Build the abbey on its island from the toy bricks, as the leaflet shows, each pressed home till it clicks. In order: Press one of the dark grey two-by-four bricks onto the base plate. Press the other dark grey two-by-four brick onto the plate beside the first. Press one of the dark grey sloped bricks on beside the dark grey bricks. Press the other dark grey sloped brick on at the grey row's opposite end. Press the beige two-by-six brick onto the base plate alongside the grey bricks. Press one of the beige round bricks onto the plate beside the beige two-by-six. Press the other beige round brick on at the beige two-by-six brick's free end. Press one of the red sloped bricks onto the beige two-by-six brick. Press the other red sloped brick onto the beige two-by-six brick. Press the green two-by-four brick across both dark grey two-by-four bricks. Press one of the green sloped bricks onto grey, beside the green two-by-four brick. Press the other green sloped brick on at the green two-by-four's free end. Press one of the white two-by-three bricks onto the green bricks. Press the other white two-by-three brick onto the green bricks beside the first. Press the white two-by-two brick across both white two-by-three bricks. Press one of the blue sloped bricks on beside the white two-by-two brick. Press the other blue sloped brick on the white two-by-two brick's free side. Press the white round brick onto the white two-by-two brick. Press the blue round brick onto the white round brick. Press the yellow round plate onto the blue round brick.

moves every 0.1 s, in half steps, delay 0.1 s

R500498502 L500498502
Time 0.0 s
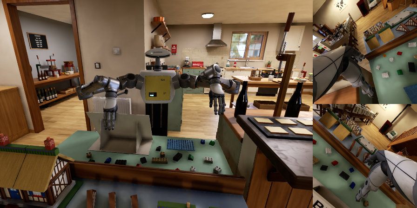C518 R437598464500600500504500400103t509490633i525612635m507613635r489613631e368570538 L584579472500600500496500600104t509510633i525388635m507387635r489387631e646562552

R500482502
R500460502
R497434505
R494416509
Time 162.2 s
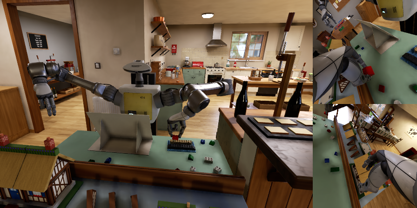C518 R362574447500600500561500420053t513516634i526585635m507585635r489543571e322538549 L527603440501600500599499483014t515471634i517431635m507452567r489454560e605551496

L594422501500420500500t504459482
L594420501500426500500t504459482
L590424502500436500500t504459482
L580434500500448498500t504459482
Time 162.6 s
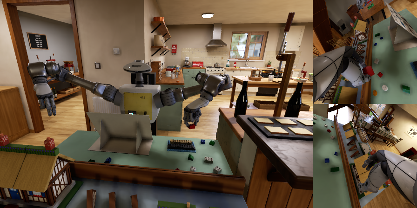C518 R362574447500600500561500420053t513516634i526585635m507585635r489543571e322538548 L547586440500600500592500539014t515471634i517431635m507452567r489454560e613548520

L566446501502464498500t504459482
L551456500502476498500t504459482
L535470501500488500500t504459482
L521480502t503459482
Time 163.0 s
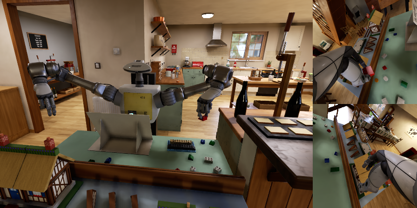C518 R362574447500600500561500420053t513516634i526585635m507585635r489543571e322538548 L561576439500600501580499561014t515471634i517431635m507452567r489454560e614548529

L511490502t503459482
Lt503459482
Lt503459482
Lt503459482
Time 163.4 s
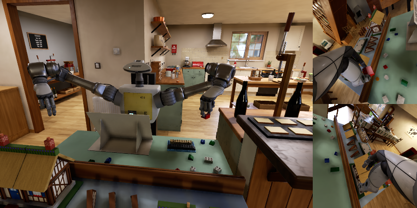C518 R362574447500600500561500420053t513516634i526585635m507585635r489543571e322538548 L563574439500600500579500561014t515471634i517431635m507452567r489454560e614548530

Lt503459482
Lt503459482
L498498502t503459482
L496500503t503459482
Lt503459482
Lt503459482
Lt503459482
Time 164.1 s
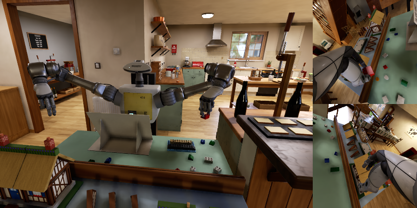C518 R362574447500600500561500420053t513516634i526585635m507585635r489543571e322538548 L562574439500600500580500561014t515471634i517431635m507452567r489454560e614548530

Lt503459482
Lt503459482 B497499503
Lt503459482i508542478 B489496512
Lt503459482 B478492524
Lt503459482 B467487537
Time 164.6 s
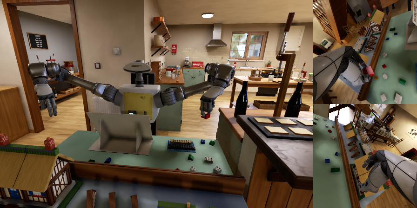C518 R364574446500600500562500422053t513516634i526585635m507585635r489543571e322538548 L565575443500600501578499562014t515471634i517431635m507452567r489454561e614548534

Lt503459482 B457482548
Lt503459482 B449478557
Lt503459482 B444476563
Lt503459482 B441475568
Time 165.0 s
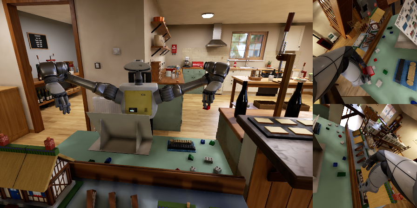C518 R378573453500600500573500432053t513516634i526585635m507585635r489543571e320538547 L576574480500600500568500573014t515471634i517431635m507452567r489454561e613548572

Lt503459482 B439474570
Lt503459482 B441474568
Lt503459482 B444476564
Lt503459482 B450479557
